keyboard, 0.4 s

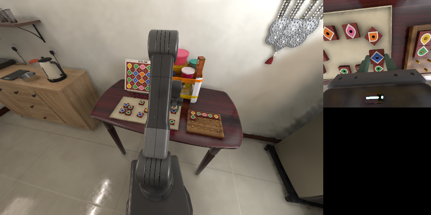R 97 663 626, 0 100 0, 98 0 -22, 43. Base. Camera 733, 0 71 70, 100 0 0

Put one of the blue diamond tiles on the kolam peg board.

> d60 r11 s16 x8
